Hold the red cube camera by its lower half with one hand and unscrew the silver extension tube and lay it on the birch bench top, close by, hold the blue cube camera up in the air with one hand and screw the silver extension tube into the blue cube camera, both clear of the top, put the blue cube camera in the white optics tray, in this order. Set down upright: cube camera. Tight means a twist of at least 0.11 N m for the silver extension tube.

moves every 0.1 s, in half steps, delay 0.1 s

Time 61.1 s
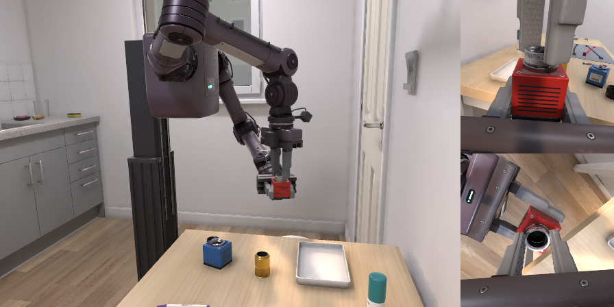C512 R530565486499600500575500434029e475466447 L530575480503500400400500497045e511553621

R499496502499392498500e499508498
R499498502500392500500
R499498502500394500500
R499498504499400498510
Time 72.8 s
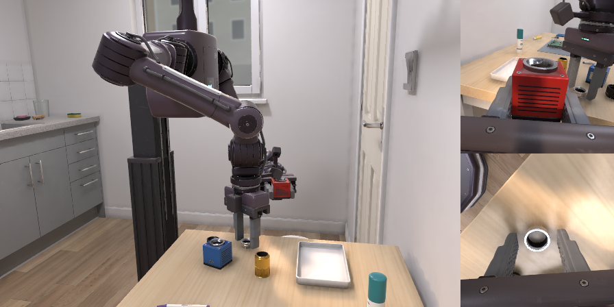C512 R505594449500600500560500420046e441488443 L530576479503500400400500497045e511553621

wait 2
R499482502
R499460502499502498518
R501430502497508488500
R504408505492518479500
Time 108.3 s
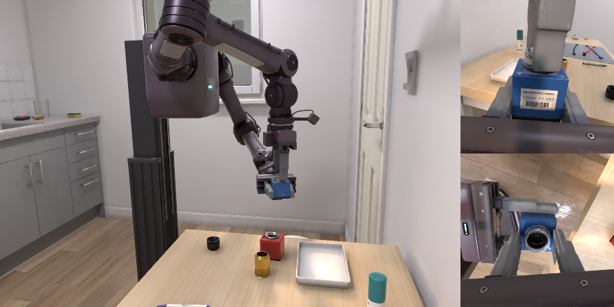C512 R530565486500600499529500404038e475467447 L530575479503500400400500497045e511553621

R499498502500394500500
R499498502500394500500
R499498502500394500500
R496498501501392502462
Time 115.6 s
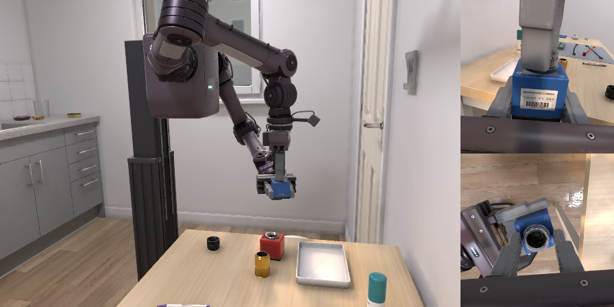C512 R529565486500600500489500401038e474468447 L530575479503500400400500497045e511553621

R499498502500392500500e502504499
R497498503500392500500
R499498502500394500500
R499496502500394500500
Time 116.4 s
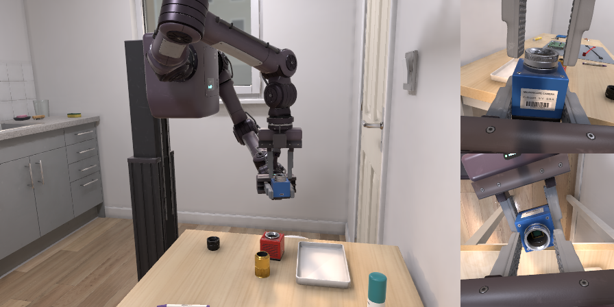C512 R529565486500600500600500494038e474467447 L530575480503500400400500497045e511553621

R499498502500438500500
hold
hold
R497498503498500501500
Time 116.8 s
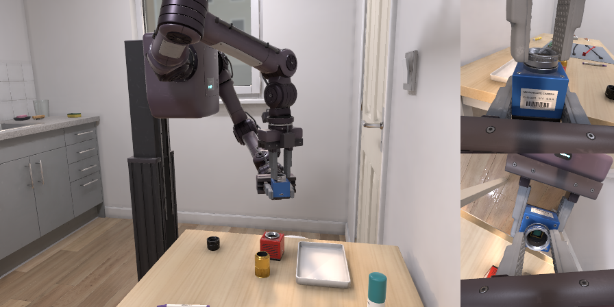C512 R529565486500600500591500541029e474467447 L530575479503500400400500497045e511553621

hold
hold
R499498502501544502500
R499498502500588500500
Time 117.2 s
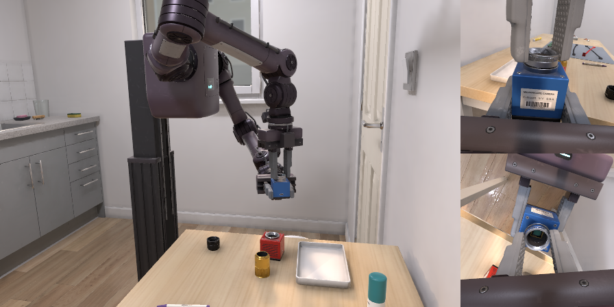C512 R529565486500600499591500541029e474467447 L530575480503499400400500497045e511553621

R497498503500602500500e502504499
R497498503500602500500
R499498502500602500500
R499498502500602500500
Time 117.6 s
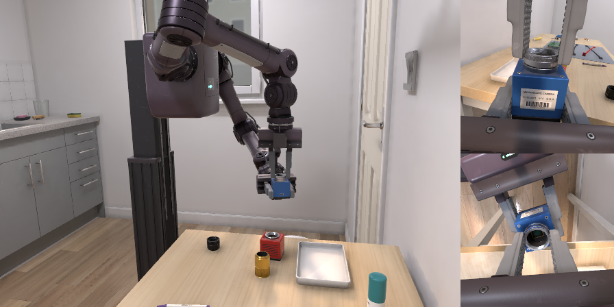C512 R529565486500600500596500471029e474468447 L530575480503500400400500497045e511553621

R499498502500604500500e502506499
R499498502499604498500
R499498502499602498500
R499498502500602500500
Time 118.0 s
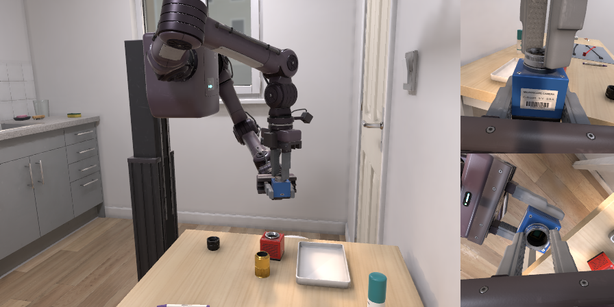C512 R529565486500600500547500412029e473470446 L530575479503500400400500497045e511553621

R501498502498604501500e504504499
R501498502498604499500
R500498500498604499500e499504498
R498498501499604498500
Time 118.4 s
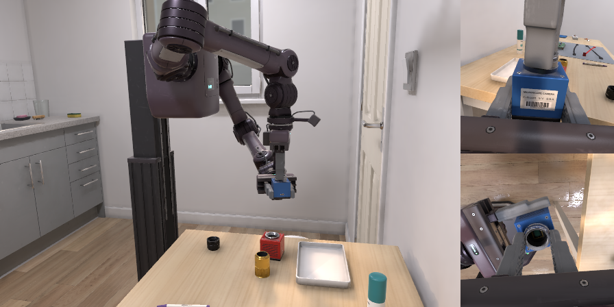C512 R529565486499600500471500404029e473472446 L530575479503500400400500497045e511553621

R498498501498602499500
R498498501498602501500e504502501
R500498500498604501500
R500498500498604501500
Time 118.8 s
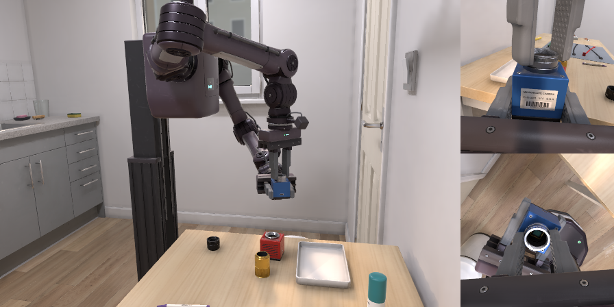C512 R529565486500600500412500452029e473474445 L530575479503500400400500497045e511553621

R498498501498604499500
R498498499498604499500e502502501
R498498501500602500500
R498498501500602500500e505488505
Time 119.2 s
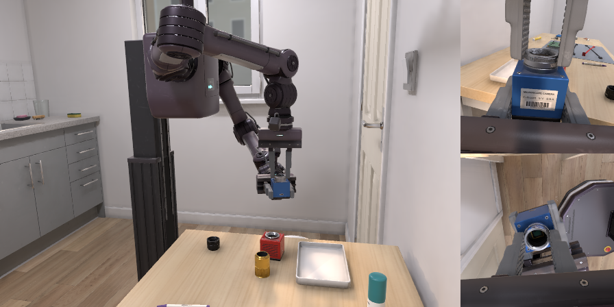C512 R529565486500600500404500529029e473475445 L529575479503500400400500497045e511553621

R498498501498604501500
R498498501498604501500
R498498501498602501500e504504501
R496498499498602501500
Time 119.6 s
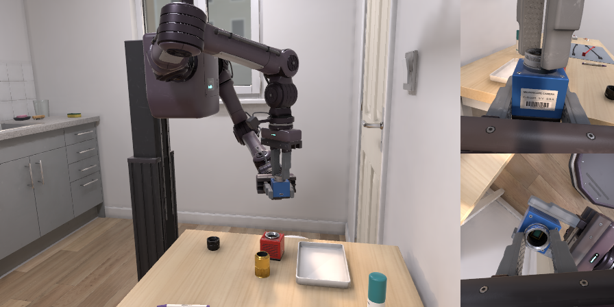C512 R530565486500600500452500588029e473474445 L529575479503500400400500497045e511553621

R496498501498604499500
R496498501498600501500e502502499
R496498501500582500500
R499498502500562500500
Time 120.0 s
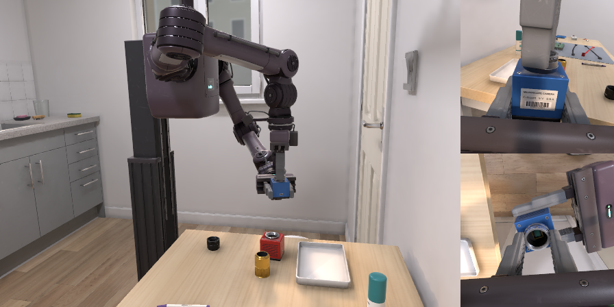C512 R529565486500600500527500596029e473475445 L529575479503499400400500497045e511553621

R499498502498536501500
hold
hold
hold
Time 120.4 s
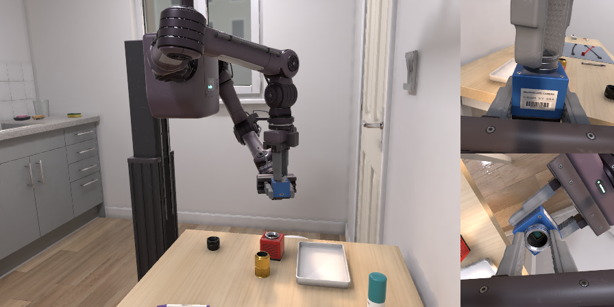C512 R529565486500600500553500585029e473476445 L530575479502500400400500498045e511553621

L499498502500500500529
hold
hold
hold
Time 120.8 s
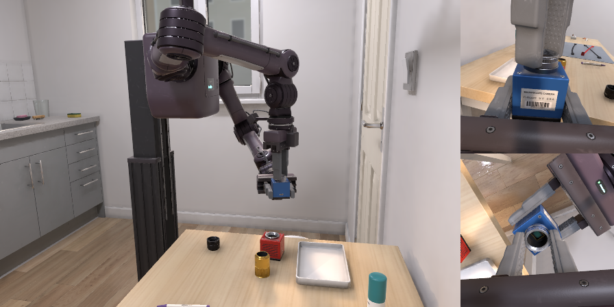C512 R529565486500600500553501585029e473476445 L530575479502500400400500498054e511553621

hold
hold
R498496494500494500500 L498498509500500500516
R499494480500486500500 L497498519
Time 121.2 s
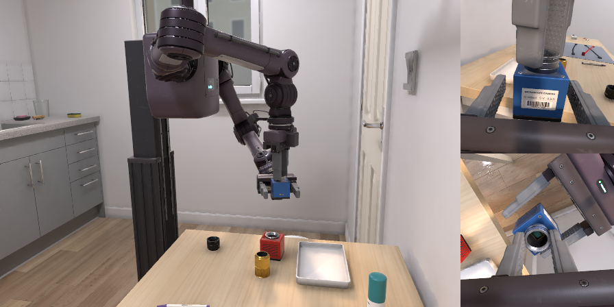C512 R529565486499600499553501585029e473476445 L530575480502500400400500498080e511553621

R502494454500474500500 L496498530
R505494426500460500500 L496498538
R510494408500450500500e469502492 L497498542
R517494402499448498500e481496497 L498498544
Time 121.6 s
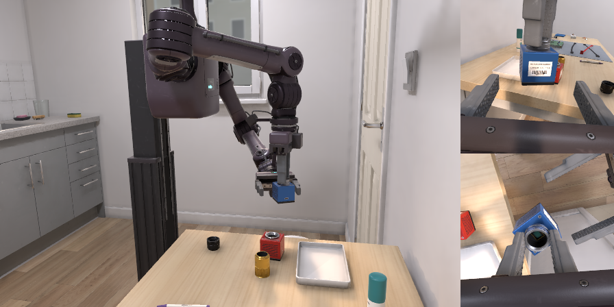C512 R531564470499600500526500597029e466477443 L529575487503500400400500497090e511553629

R522494401499448498500 L498498540
R524496400498450499500 L497500534
R524496400498450501500 L498498523
R525498402498450501500
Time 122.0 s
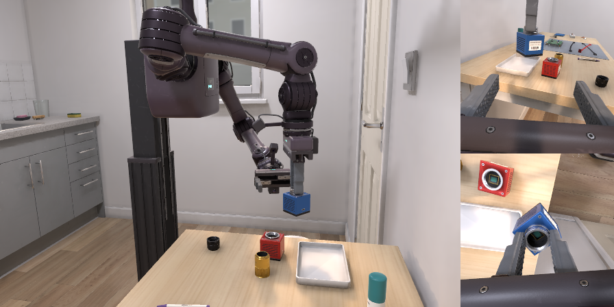C512 R535564450500600500493500600029e464476443 L529575494503500400400500497090e511552635

R525502402498448499500
R525508402498446499500e542492511
R521528419498448499500e549498513
R515558448498450499500
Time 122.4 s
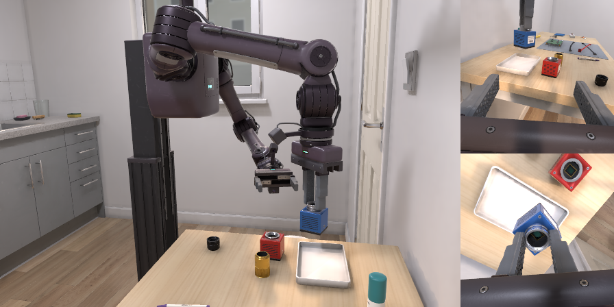C512 R541566428500600500455500589029e470475444 L529575494502500400400500498090e511552636

R506570476498460499500
R500558494500474500500
R499538502500486500500 L497498503
R499522504
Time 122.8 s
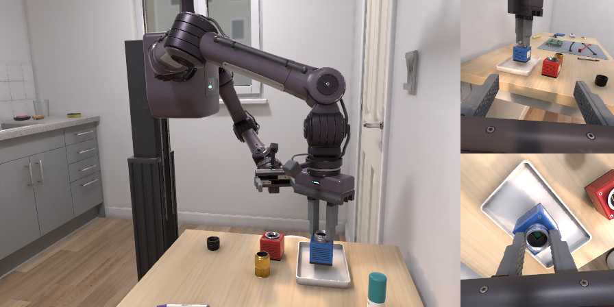C512 R542580423500600500434500575029e477479446 L529575494502500400400500498090e511553636

R499510504
hold
hold
hold
R497500503500500500518
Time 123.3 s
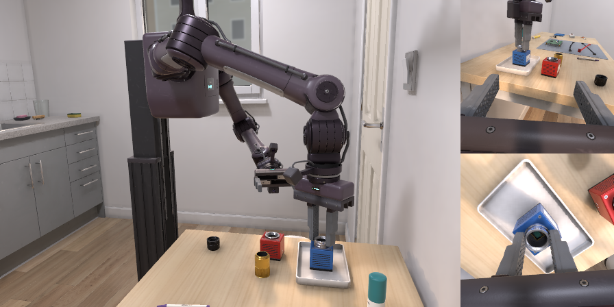C512 R542582423500600500433500574029e478481446 L529575494502500400400500498090e511553636

hold
hold
hold
R499498502
hold
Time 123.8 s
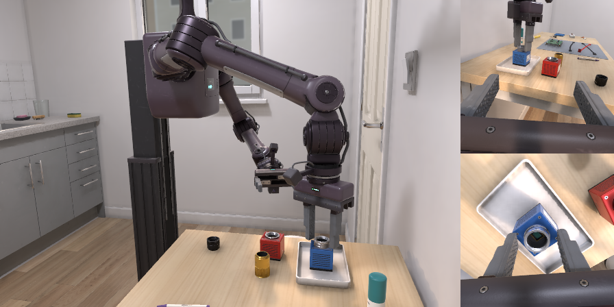C512 R542582423500600500433500574047e478481446 L529575494502500400400500498090e511553636

R499490502
R499480502
R497458505498500499540
R494436508497500497540
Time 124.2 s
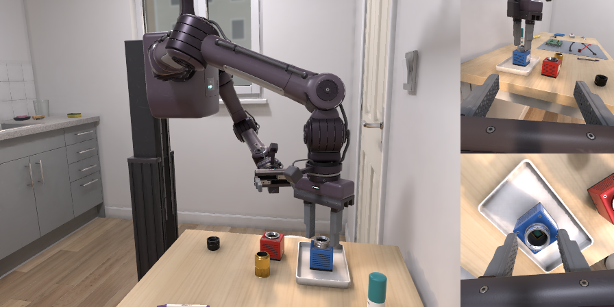C512 R542581423500600500433500574047e478480446 L529575494502500400400500498090e511553636

R487426512491500490540
R477434521483500484540
R471446529478500481532
R471452531478500479500
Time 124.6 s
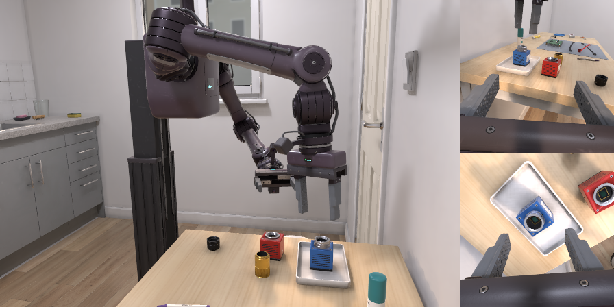C512 R540567425508599492433511574072e464477443 L529575494502500400400500498090e511553636

R475458530477500477500
R474460528480500479500
R477466523483500484500
R486476516489500489500
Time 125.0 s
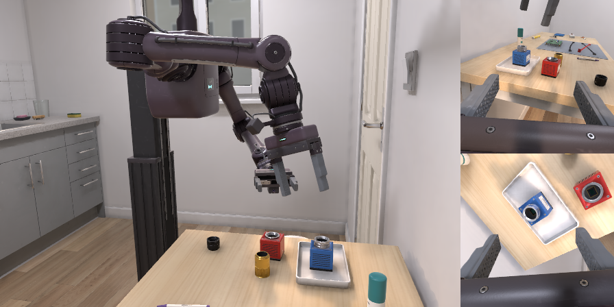C512 R534557431524594476437534570090e445482442 L529575494502500400400500498090e511553636

R492488510494500493500
R497494505498500499500
hold
hold
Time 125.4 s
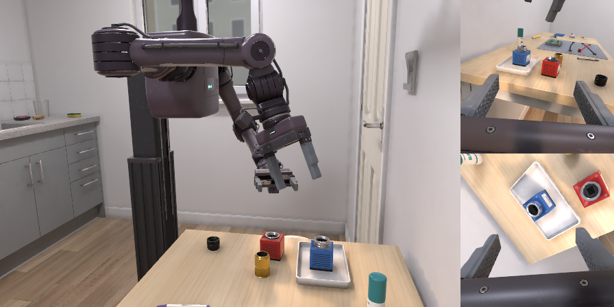C512 R532554433529591470439541568090e440484443 L529575494502500400400500498090e511553636

hold
hold
hold
hold
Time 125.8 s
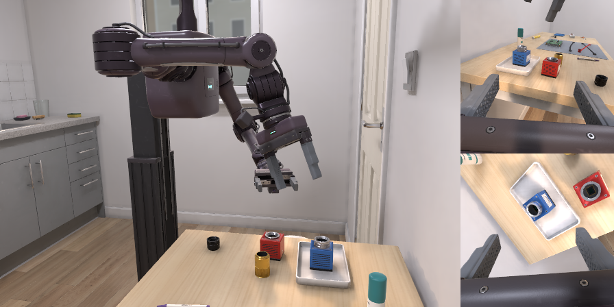C512 R532554433528591470439541568090e440484443 L529575494502500400400500498090e511553636

hold
hold
hold
hold
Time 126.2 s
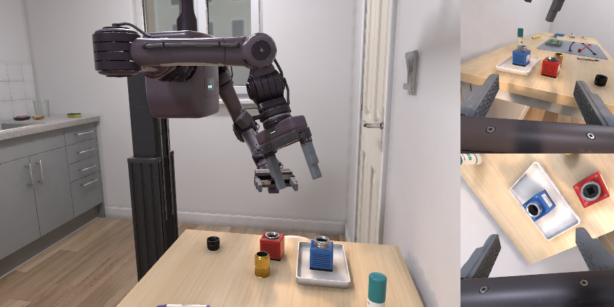C512 R532554433528591470439541568090e440484443 L529575494502500400400500498090e511553636

done
